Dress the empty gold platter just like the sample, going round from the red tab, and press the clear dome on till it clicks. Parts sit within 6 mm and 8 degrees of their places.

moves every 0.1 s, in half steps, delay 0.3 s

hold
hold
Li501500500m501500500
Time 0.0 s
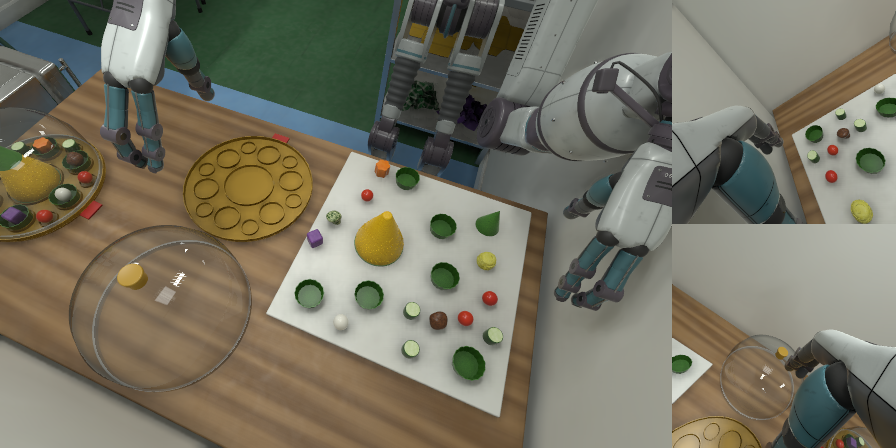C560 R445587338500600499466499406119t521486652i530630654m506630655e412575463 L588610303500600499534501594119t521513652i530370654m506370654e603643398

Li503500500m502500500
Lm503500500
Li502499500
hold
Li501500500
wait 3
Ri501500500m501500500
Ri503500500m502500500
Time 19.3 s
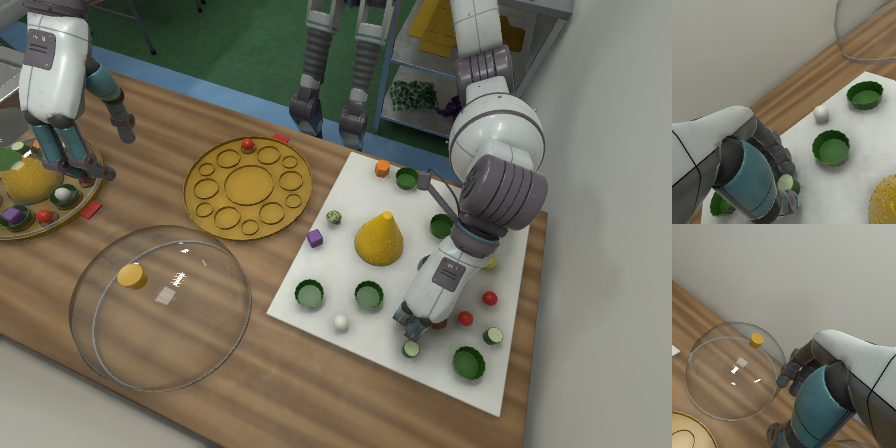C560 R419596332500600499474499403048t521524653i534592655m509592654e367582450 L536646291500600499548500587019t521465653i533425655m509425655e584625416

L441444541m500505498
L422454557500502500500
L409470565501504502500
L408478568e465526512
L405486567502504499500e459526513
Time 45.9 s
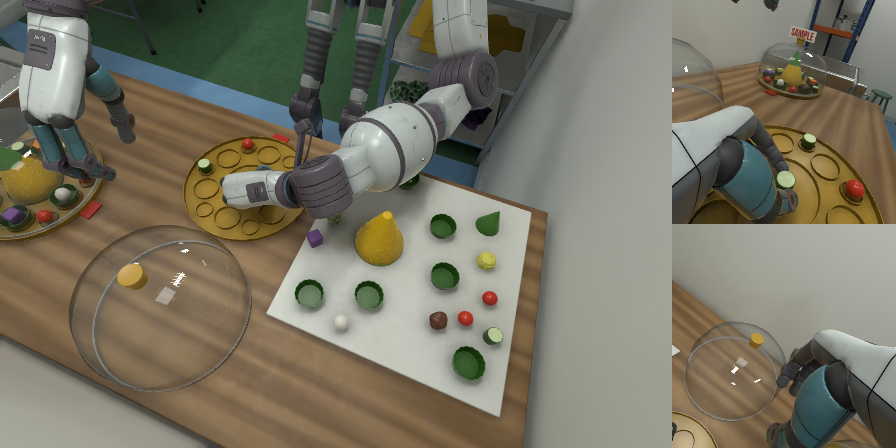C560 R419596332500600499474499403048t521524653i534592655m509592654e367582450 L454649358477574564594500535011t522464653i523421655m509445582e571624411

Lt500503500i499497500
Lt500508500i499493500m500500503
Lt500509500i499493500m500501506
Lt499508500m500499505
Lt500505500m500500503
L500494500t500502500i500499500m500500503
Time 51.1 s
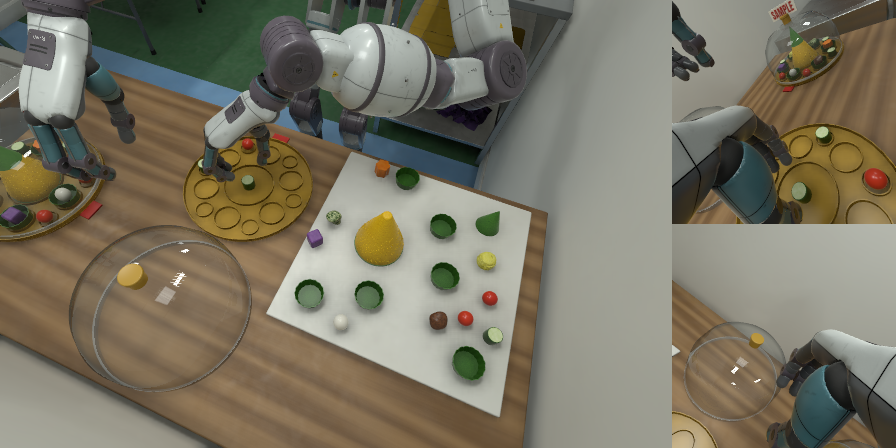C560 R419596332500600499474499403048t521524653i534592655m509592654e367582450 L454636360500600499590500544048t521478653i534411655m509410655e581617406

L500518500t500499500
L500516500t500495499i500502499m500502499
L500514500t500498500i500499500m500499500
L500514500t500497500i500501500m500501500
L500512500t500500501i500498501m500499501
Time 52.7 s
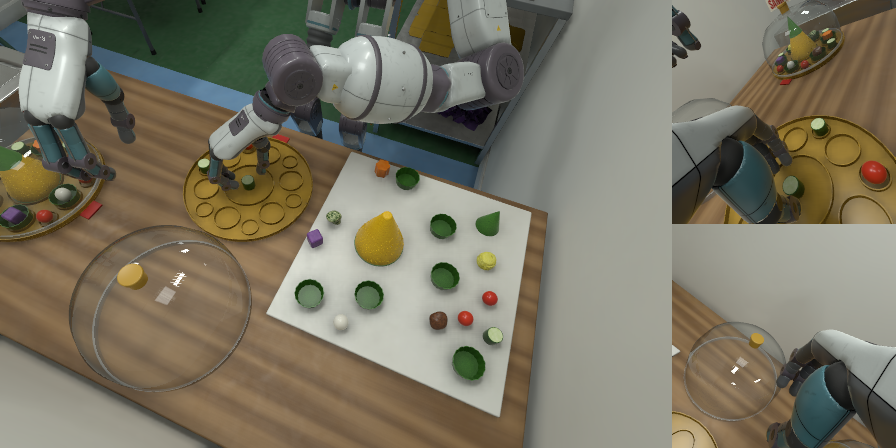C560 R419596332500600499474499403048t521524653i534592655m509592654e367582450 L454644360500600499589500545041t522473653i534411654m509411655e581619409

L500506500i500504500m500504500
Lt500497500i500504500m500504500
Lt500497500i500504500m500504500
Lt500497500i500505500m500504500
Lt500497500i500505500m500504500
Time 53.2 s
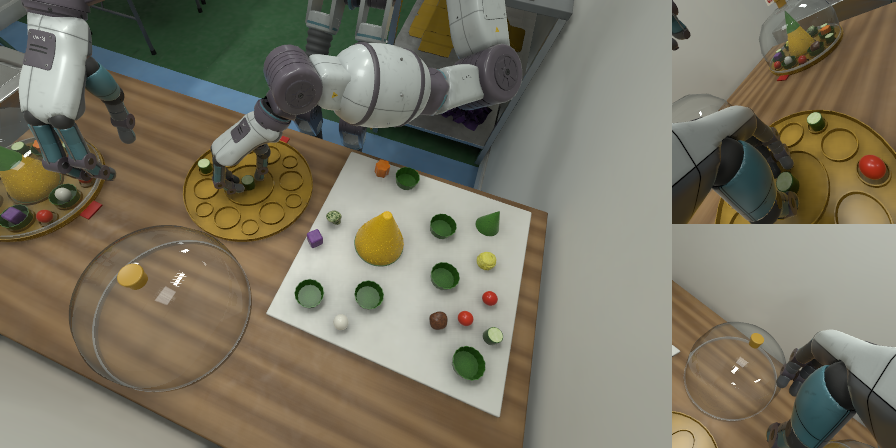C560 R419596332500600499474499403048t521524653i534592655m509592654e367582450 L454648360500600499589500545027t521466653i534418654m509419654e581621410

Lt500502500i500505500m500499500
Lt500499500i500501500m500501500
Lt500494499i500501499m500502499
L500496500t501493499
L497486499t501495499
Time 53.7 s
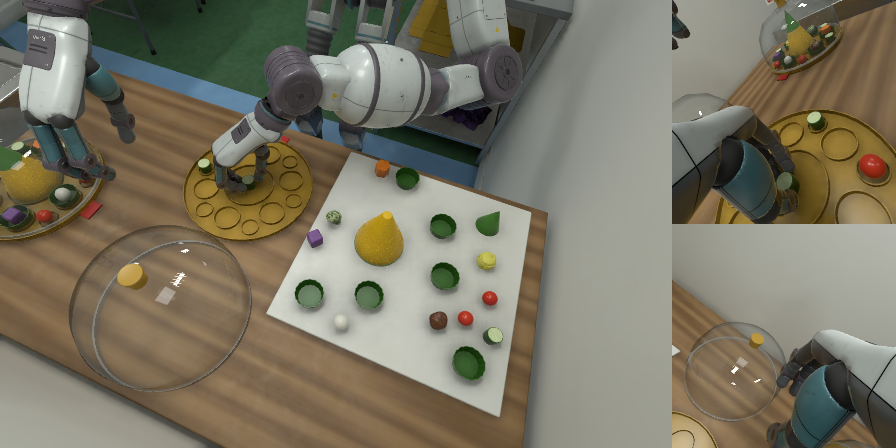C560 R419596332500600499474499403048t521524653i534592655m509592654e367582450 L454648360500600499589500545021t521465653i534424655m509424654e582621411

L484476489t500495499i499502499m500502499
L462470472500498500500t500494498i499503499m500503499
L440474455
L425484443500498500500t500494499i500504500m499504499
L424494441500498500500
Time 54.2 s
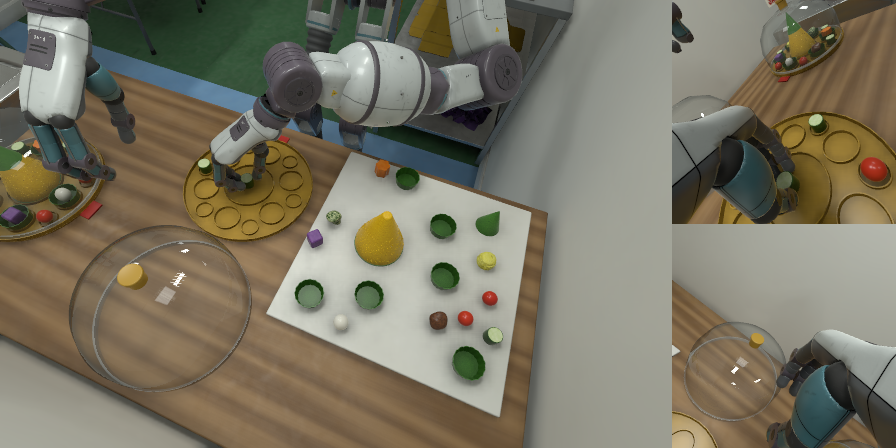C560 R419596332500600499474499403048t521524653i534592655m509592654e367582450 L453646359500600499589500545019t522463653i534423654m509424654e580620409

L432500446498496501500t500493499i499504499
L450508460t501491498
L471518476498498501500t501490497i499504498m500504498
L488518488t501490497i499505498m500506498
L498512497
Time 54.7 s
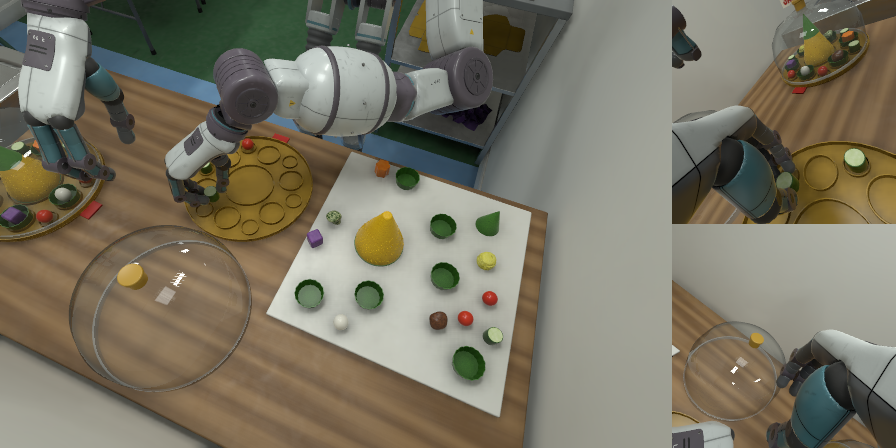C560 R419596332500600499474499403048t521524653i534592655m509592654e367582450 L436642346500600500588500547018t522463653i534424655m508425654e561617402

hold
hold
L501508502
L501514502
L501516502
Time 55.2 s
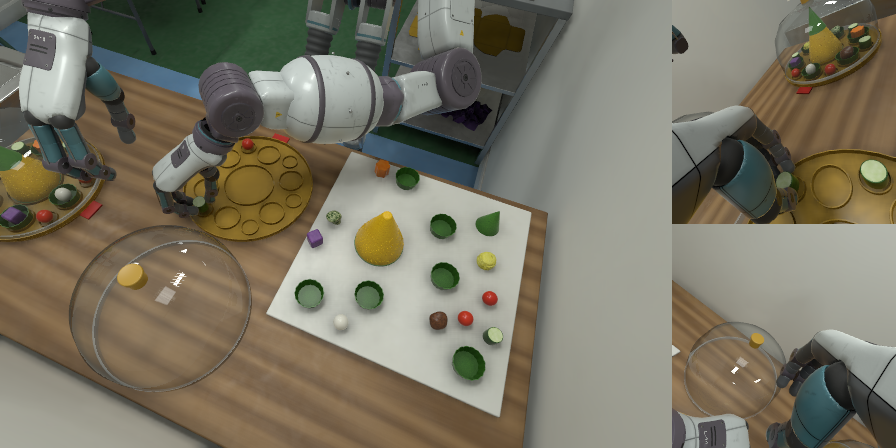C560 R419596332500600499474499403048t521524653i534592655m509592654e367582450 L433645343500600500588500547017t522462653i533424654m509425654e557617401

L500512500
L500508500
hold
Lt499490498i500505499m500505498
hold
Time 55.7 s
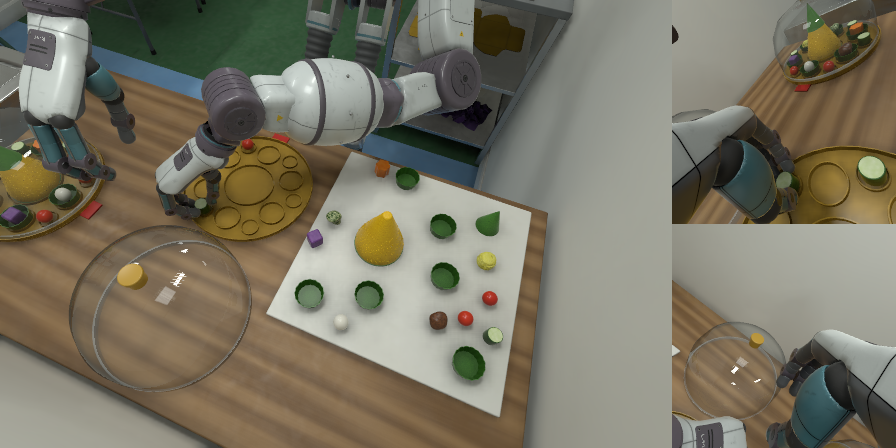C560 R419596332500600499474499403048t521524653i534592655m509592654e367582450 L433648343500600499588500547017t522462653i533424654m509425654e557618402

hold
Lt500495499i499502499m500502499
Lt501500500i499500500m500501500
Li500499500m500499500
L500502500500498500500t500501500i500499500
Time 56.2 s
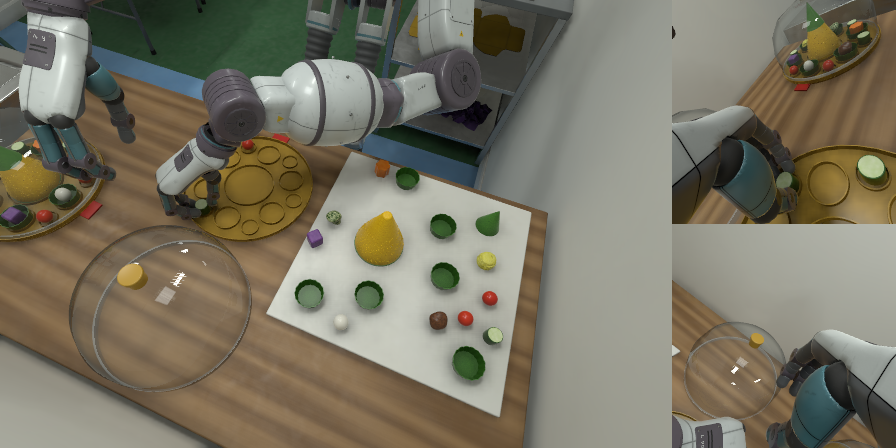C560 R419596332500600499474499403048t521524653i534592655m509592654e367582450 L433648343500600499588501547017t521462653i534425654m509425654e557619402

Li500499500m500499500
Lt500501500i500499500m500499500
Lt500505500i500494500m500494500
L500498500500498500500t500510500i500490500m500487500
L500488500t500510500i500489500m500488500
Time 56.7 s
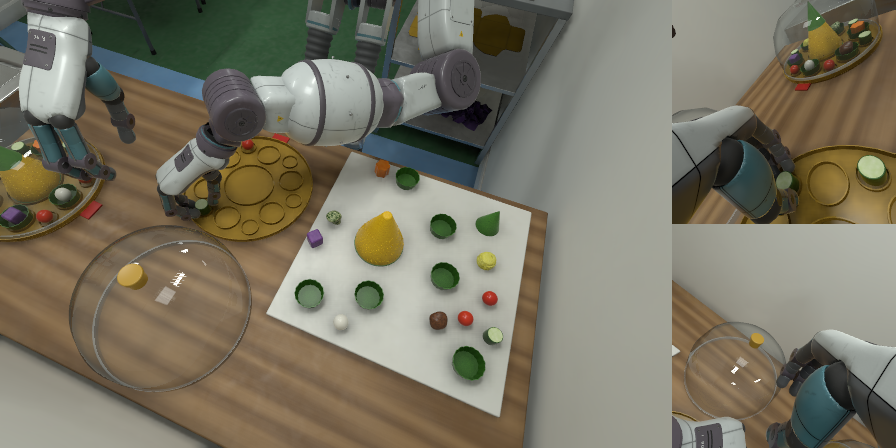C560 R419596332500600499474499403048t521524653i534592655m509592654e367582450 L433648343500600499588500548021t522464653i534423654m509424654e557619403

L502472499t500505500m500491500
L512448493500498500500
L527430486500496500500m500499500e519470477
L553426475500490500500m500501500
L578436466500484500500
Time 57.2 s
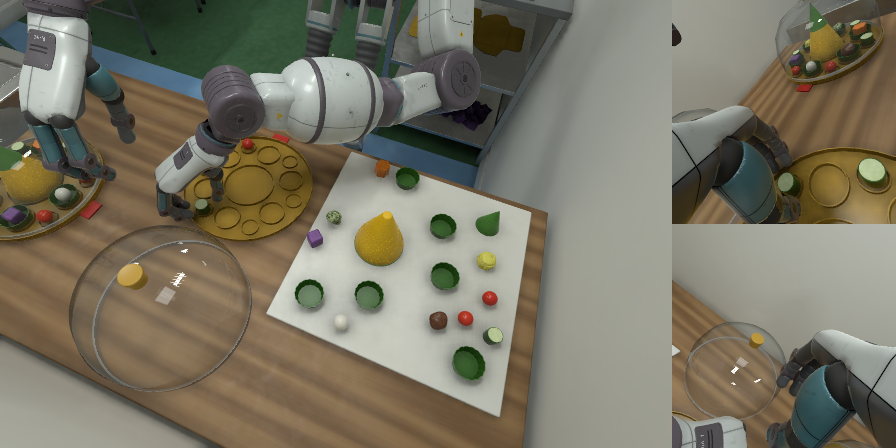C560 R419596332500600499474499403048t521524653i534592655m509592654e367582450 L433646344500600499587501549043t522474653i534411654m509410654e557618402

L595454461500480500500
L602468456502480499500
L604480455502480499500
L605484453502478499500
L604492455500478500500
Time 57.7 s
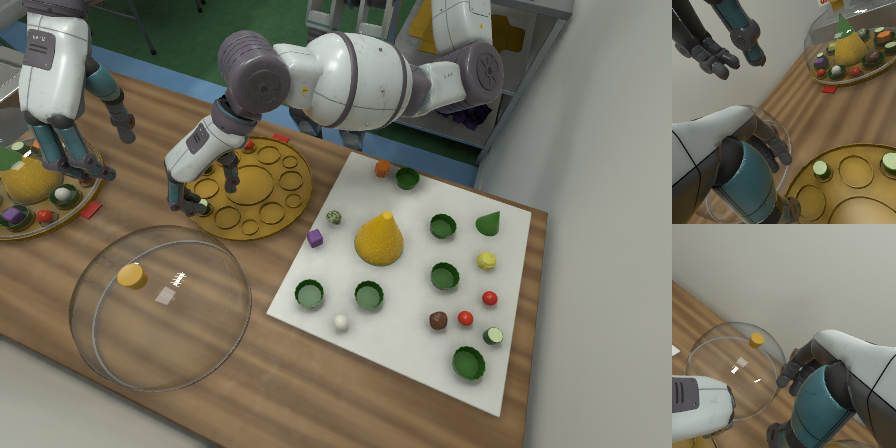C560 R419596332500600499474499403048t521524653i534592655m509592654e367582450 L447630337499600499582501558044t522474653i534410654m509410654e567612399

L606494454500478500500
L606498454499478498500
L606500454501478497500e565480514
L606504454499478498500
L607504453500478500500
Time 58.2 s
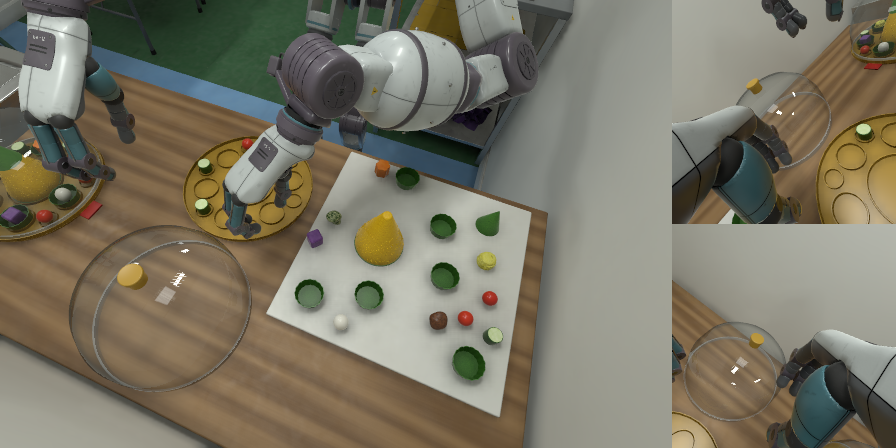C560 R419596332500600499474499403048t521524653i534592655m509592654e367582450 L473626326499600499570501572044t522474653i534410654m509410654e584610402

L606506454500478500500
L606506454500478500500
L604508455499480498500
L604510455500480500500
L605510453500478500500
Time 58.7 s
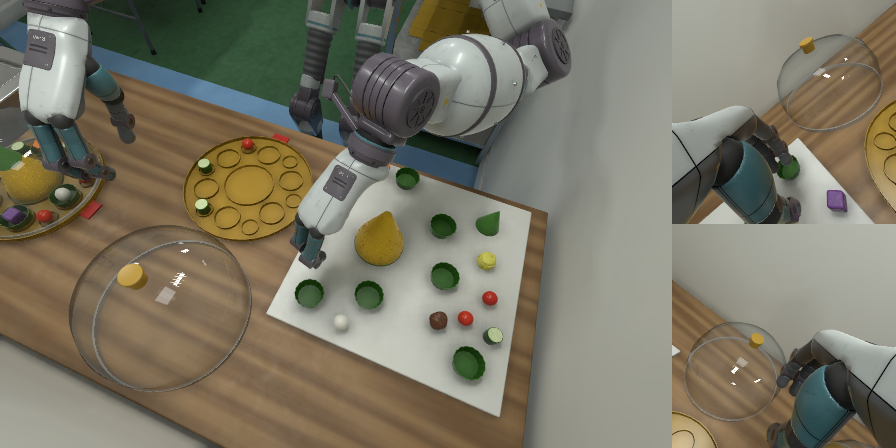C560 R419596332500600499474499403048t521524653i534592655m509592654e367582450 L500627314499600500555501584044t522474653i534410654m509410654e599606406

L606510454500478500500
L606514454499478498500
L606514454499478498500e533480512
L604520455499478498500
L602522456499478498500
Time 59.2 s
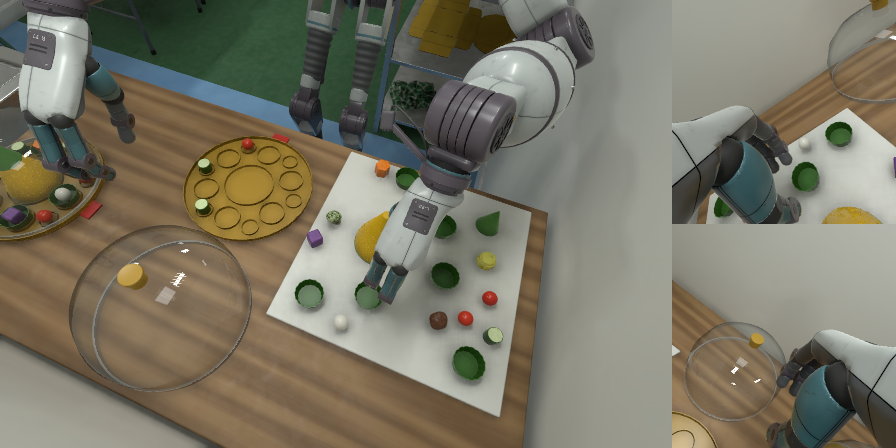C560 R419596332500600499474499403048t521524653i534592655m509592654e367582450 L526630302499600500539500592044t522474653i534410654m509410654e610603411

L595530461499480498500
L583534463499484498500
L557538475499488498500
L532538487
L511526495
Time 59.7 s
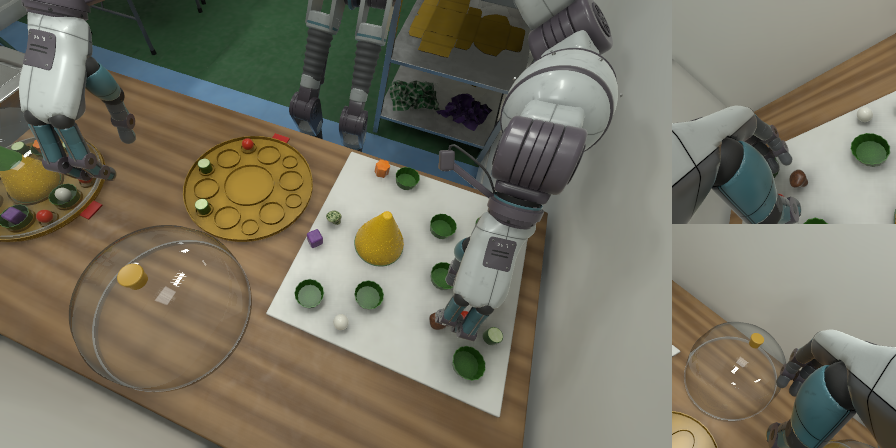C560 R419596332500600499474499403048t521524653i534592655m509592654e367582450 L551635291500600500521500598044t522474653i534410654m509410654e616599414

hold
hold
L498500501
hold
hold
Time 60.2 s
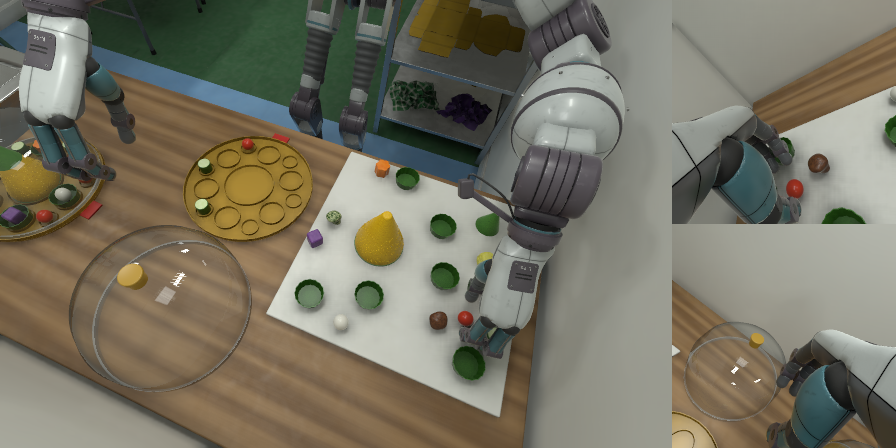C560 R419596332500600499474499403048t521524653i534592655m509592654e367582450 L560642287500600500516500599044t522474653i534410654m509410654e617600415

L500514500t500498500i500501500m500501500
L500526500t500495500i500505500m500504500
L501532502t500495500m500504500
L500524500t500495500i500505500m500504500
L500516500t500496500i500505500m500504500
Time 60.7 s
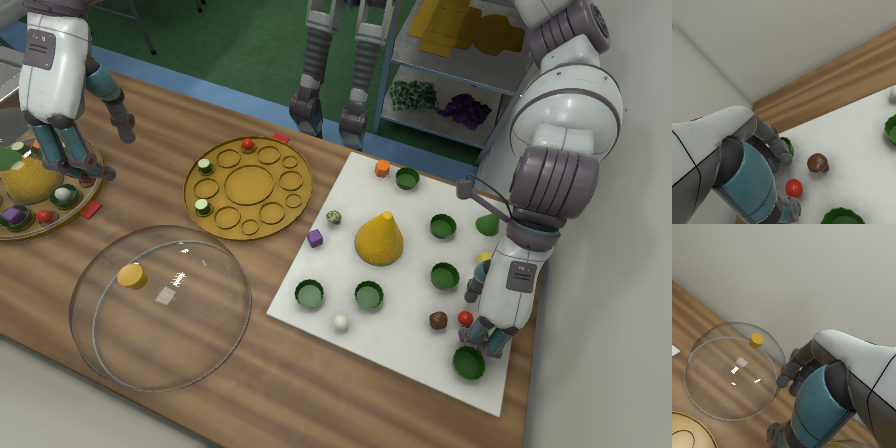C560 R419596332500600499474499403048t521524653i534592655m509592654e367582450 L560643287500600500516500599042t522473653i534411654m509411654e617601415

Lt500496500i500505500m500504500
L500502500t499496500i500505500m500504500
Lt499496500i500505500m500504500
L500502500t500496500i500505500m500504500
L500502500t500495500i500505500m500504500
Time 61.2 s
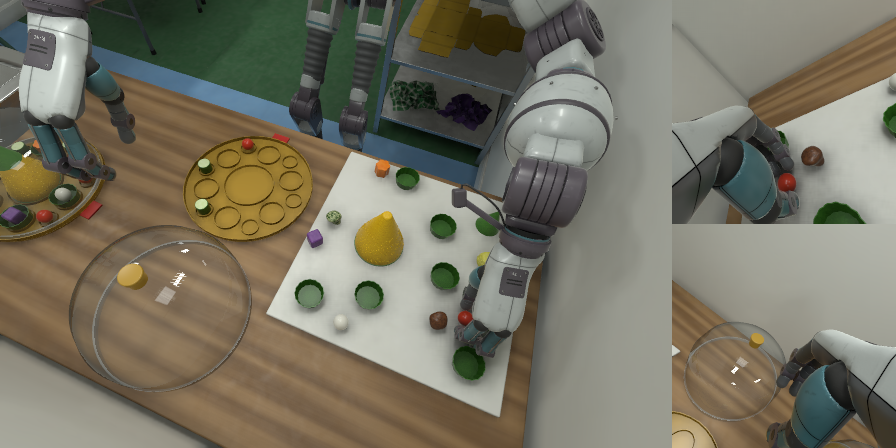C560 R419596332500600499474499403048t521524653i534592655m509592654e367582450 L560648287500600500516500599027t522466653i534419655m509418654e616602416

Lt500500499i499500500m500504500
Lt500501500i500499500m500504501
Lm500501501
Lt501495499i500504499m500500499
Lt501490498i499506499m500501498
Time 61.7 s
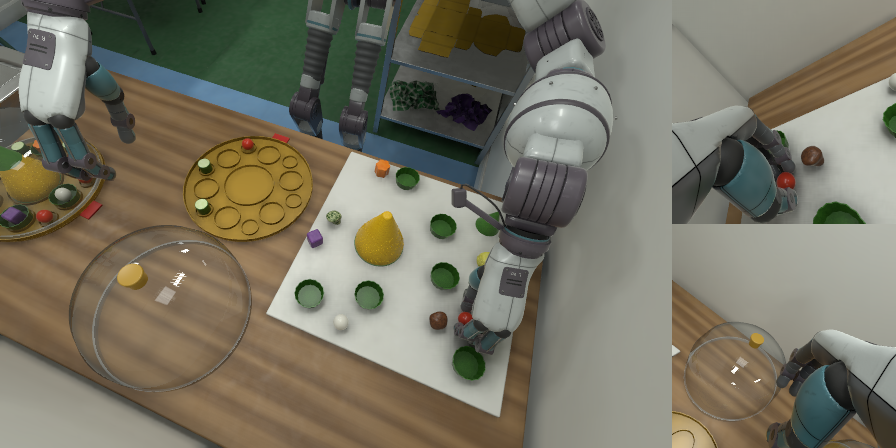C560 R419596333500600499474499403048t521524653i534592655m509592654e367582450 L560648287500600499516501599020t521463653i534423655m509424654e616602416

L500494500t501493499i499504499m500500499
L500482500m500501499
L492462502500502500500t501493498i499504498m500502499
L480438510500506500500
L458428519500514500500
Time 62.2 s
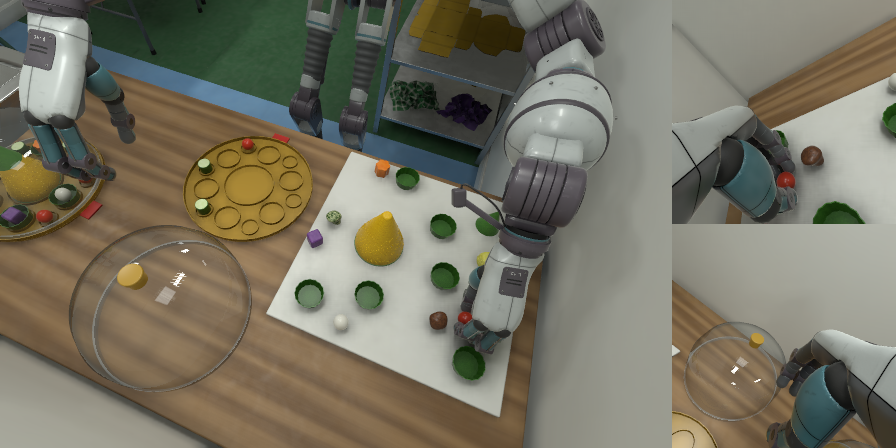C560 R419596332500600499474499403048t521524653i534592655m509592654e367582450 L560647287500600500516500599018t521462653i534424655m509423654e616602416

L433432529500522500500i500505499e503480486
L412450540501530502500t501492498i500506499m500503499
L402466543501534502500t501491498i499506499
L396480545501534502500
L394490546502534499500
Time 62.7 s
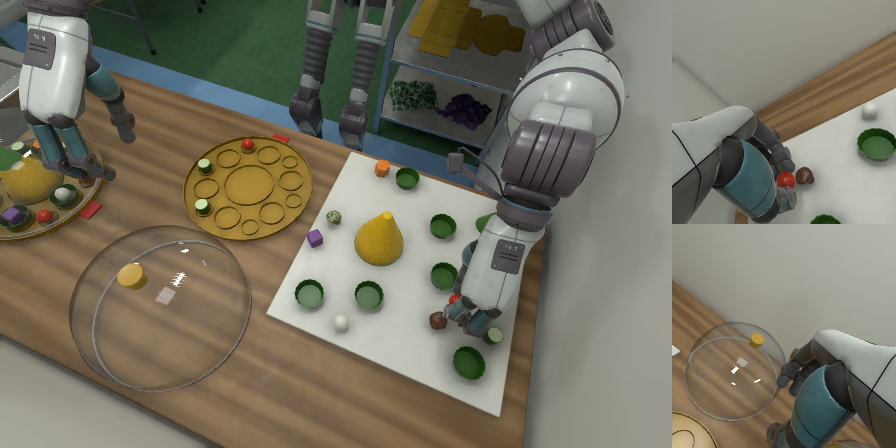C560 R419596333500600499474499403048t521524653i534592655m509592654e367582450 L550633292501600499527501596017t521461653i534424655m509424654e617599414

L394494546503536501500
L394498546501536502500
L397504546501536502500
L395508547501536502500
L396510545501536502500
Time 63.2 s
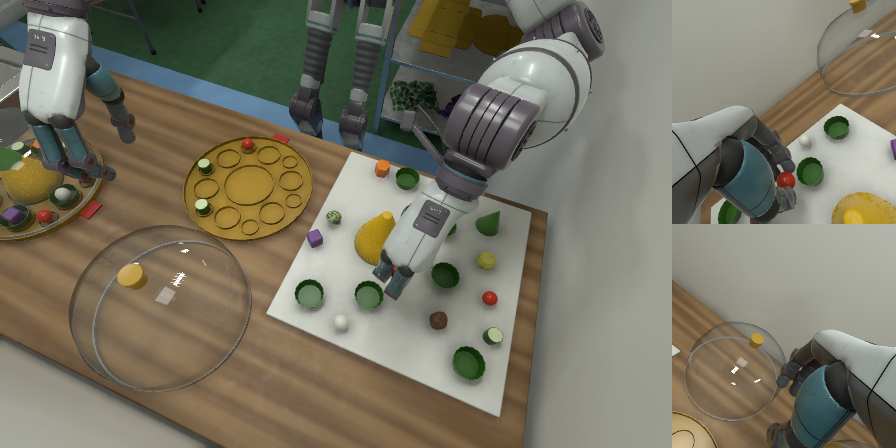C560 R419596332500600499474499403048t521524653i534592655m509592654e367582450 L524629303501600499554500584017t521461653i534424655m509424654e612600411

L394510546501534502500
L394512546500534500500
L397514546500536500500
L396516545501536502500
L396518545503534501500e441510480
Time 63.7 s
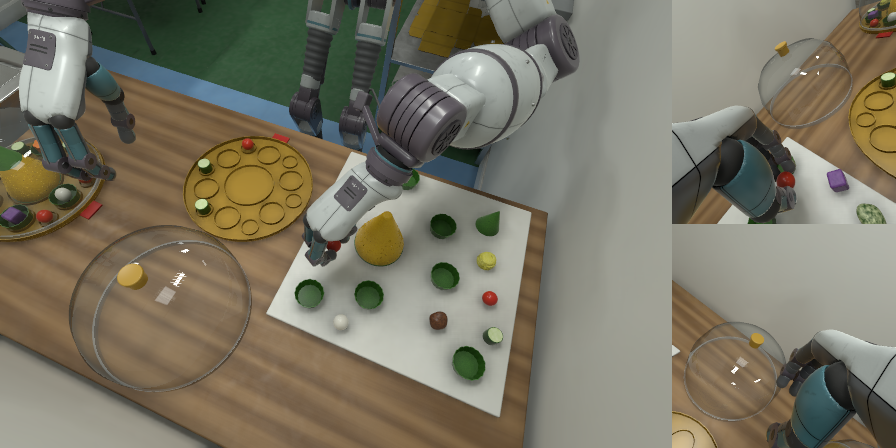C560 R419596332500600499474499403048t521524653i534592655m509592654e367582450 L498631315500600499577501564017t521461653i534424655m509424654e601605407

L397522546503534501500
L401526544500534500500
L410536541500530500500
L422538534501526502500
L446538523501518502500
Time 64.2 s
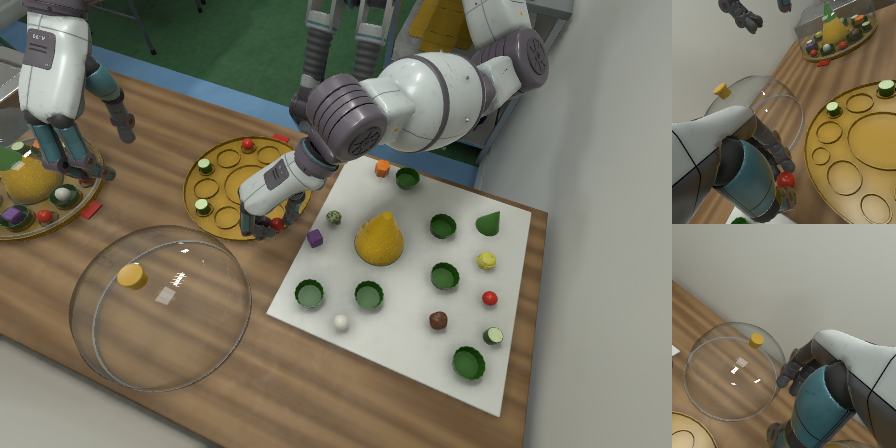C560 R419596332500600499474499403048t521524653i534592655m509592654e368582450 L472635327500600500593500538017t521461653i534424655m509424654e586608401

L471538513
L491530505500504500500
hold
hold
hold
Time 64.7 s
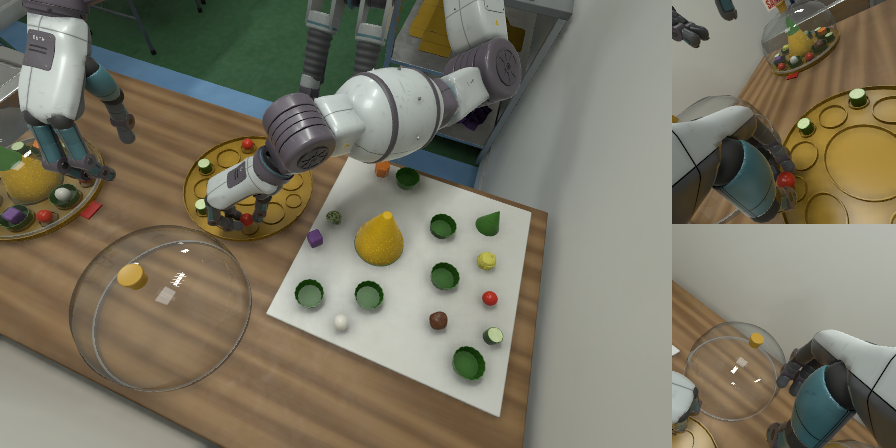C560 R419596332500600499474499403048t521524653i534592655m509592654e367582450 L458645333500600500597500522017t521461653i534424655m509424654e574612400

hold
L500506500t501496499i500503499m500502499
L500514500t500501500i500501500m500501500
L500516500i500499500m500499500
L500514500
Lt500500499i500498500m500498500
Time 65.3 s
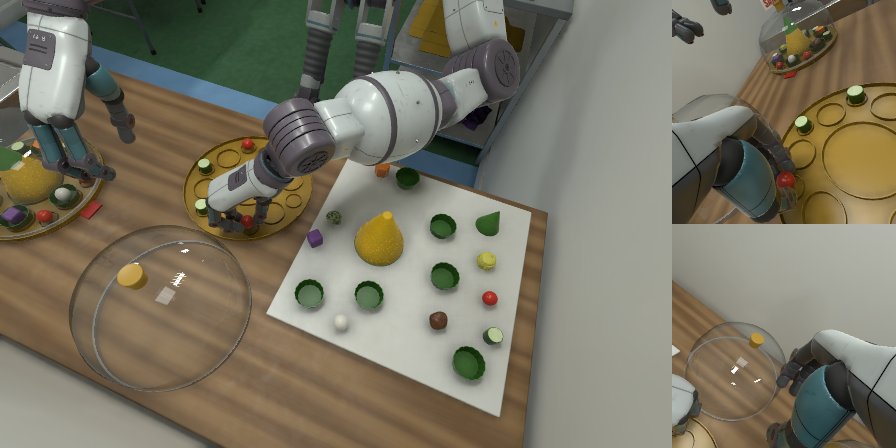C560 R419596332500600499474499403048t521524653i534592655m509592654e367582450 L458646333500600500598500522017t521461653i534424655m509424654e574613401

Lt500501500m500498500
Lt500505500i500494500m500495500
Lt501505500i499492499
L500502500t501503500
Li500494500
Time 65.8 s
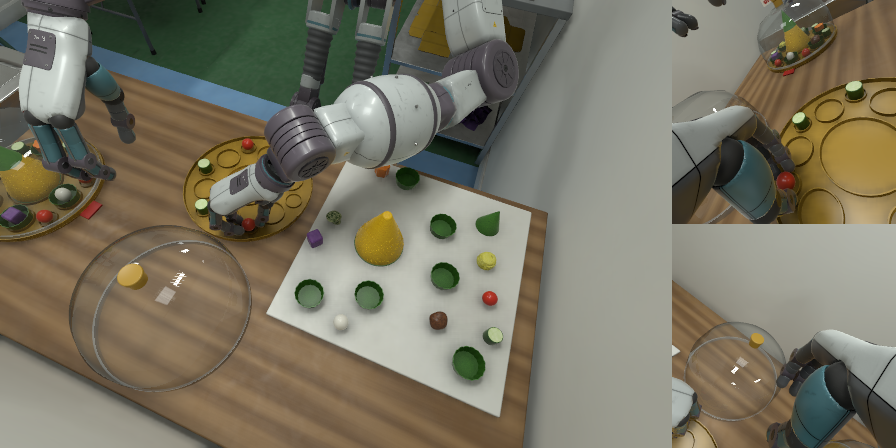C560 R419596332500600499474499403048t521524653i534592655m509592654e367582450 L458648333500600500598500522022t520464653i534422655m509421654e574613401

L500500500t501504501i500492501m500497500
L500488500t501508501i500488501m500494500
L503474498500498500500t501511501i500488501m500493501
L520450490498492501500i501497500
L541436479500486500500t500502500i501503500m500498500
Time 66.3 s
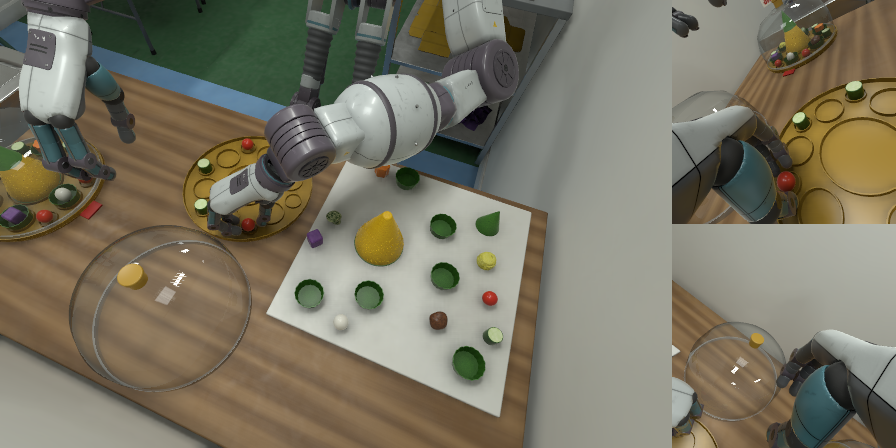C560 R419596333500600499474499403048t521524653i534592655m509592654e367582450 L458648333500600500598500521033t521467653i533413654m509416654e574613401

L571438466500476500500
L593452457500468500500t500498500
L605470453500464500500
L608478450500462500500
L608488450500462500500
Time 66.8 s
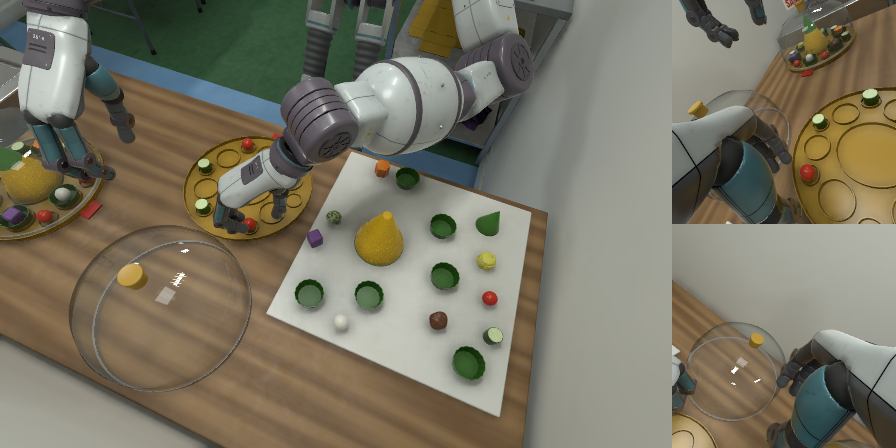C560 R419596333500600499474499403048t521524653i534592655m509592654e367582450 L468636329500600499594500533046t522475653i534409654m509410654e580609400

L608490450500462500500
L607494449500462500500e560480517
L608496450499462498500
L610498449499462498500
L608500450500462500500
